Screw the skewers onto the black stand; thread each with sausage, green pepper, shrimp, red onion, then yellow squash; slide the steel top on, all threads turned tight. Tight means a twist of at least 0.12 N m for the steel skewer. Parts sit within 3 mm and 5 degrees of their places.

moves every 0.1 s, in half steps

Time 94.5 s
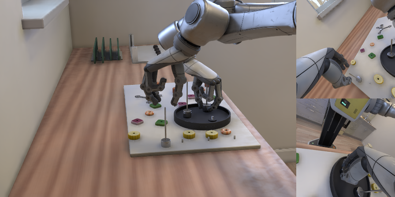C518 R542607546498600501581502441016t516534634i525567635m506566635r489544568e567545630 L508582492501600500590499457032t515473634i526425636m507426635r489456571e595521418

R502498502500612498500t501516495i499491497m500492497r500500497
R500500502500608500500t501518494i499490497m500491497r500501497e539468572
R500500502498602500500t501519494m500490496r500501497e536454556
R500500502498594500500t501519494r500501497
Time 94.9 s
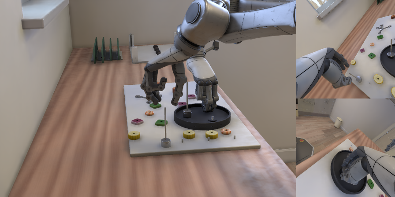C518 R542607546499600502516502401016t516534634i526567635m506566635r489544564e575538645 L508582492501600500590499457032t515473634i526425636m507426635r489456571e595520418

R500500502498588498500t501519494r500501497e521466524
R502500502498582498500t501519494e517488521
R504500501498584500500t501519494r500501498
R504500501500594500500t501519494r500501499
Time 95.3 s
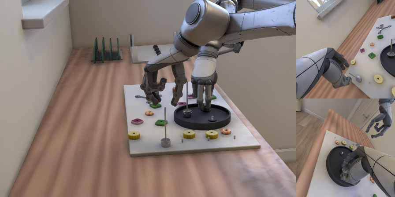C518 R542607546500600502456501410016t516534634i526567635m506566635r489546561e579535651 L508582492501600500590499457032t515473634i526425636m507426635r489456571e595521418

R502500500498602500500t500519494
R502500500498608500500t500519494
R502500500498612500500t500519494e457536437
R502500500500614502500t500519494
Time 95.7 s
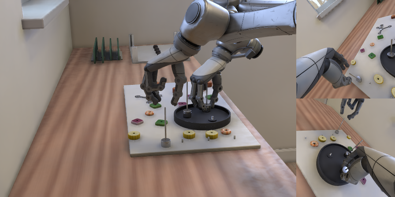C518 R542607546501600500406501466016t516534634i526566635m506566635r489546560e574545644 L508582492501600500590499457032t515473634i526425636m507426635r489456571e595520418

R502498502500606502500t500519494
R502498502500586502500t500519493e463514420
R502498502500558502500t500512496i499494498m500494497
R502498502500530502500t500502500i500499500m500499500
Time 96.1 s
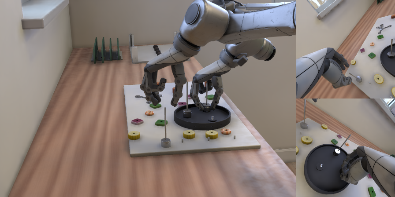C518 R542607546501600500404501527016t516534634i526566635m506565635r489546560e566548628 L508582491501600500590499457032t515473634i526425636m507426635r489456571e595521418

Rt500499500i500501500m500501500
Ri500501500
R504500501498492500500i500501500m500501500
R502500502498470500500t500500499i500501500m500501500
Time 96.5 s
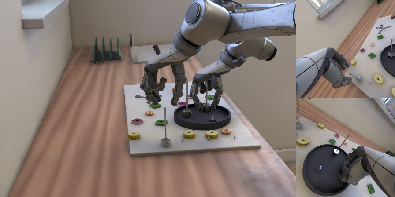C518 R542607546501600500404501529020t515532634i526568635m506567635r489546560e566548627 L508582492501600500590499457032t515473634i526425636m507426635r489456571e595521418

R502498502500442500500t499496500i500504500m500504500
R503498504500414500500m500505500e535488579
R503500504498396500500 L502504502
R503500504498386500500t500499500r500499502e551478588 L502520502
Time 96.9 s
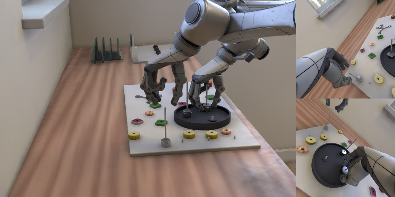C518 R542607546501600502403502474027t515528634i526572635m506572635r489546560e572546641 L508582492501600500590499457032t515473634i526425636m507426635r489456571e595521418

R502500502498384500500r500499505 L502542500
R502500502498384498500r500499507 L500570500
R500500502496392499500i499501500m501500500r500499506e517420511 L500586500
R498498500496406499500r500499505 L502580500
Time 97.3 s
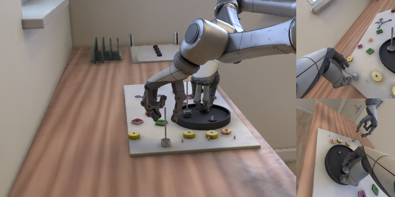C518 R542607546501600502453503412028t515528634i526572636m506572635r489545567e578534650 L508595492501600500590499457032t515473634i526425636m507426635r489456571e592528418

R496498503496420501500r500499504 L502566500
R498498500498422500500r500499503e481514475 L502556500
R500498502500414498500e472562475 L502546500
R502500502499402496500 L500534502t500499500i500502500m500501500
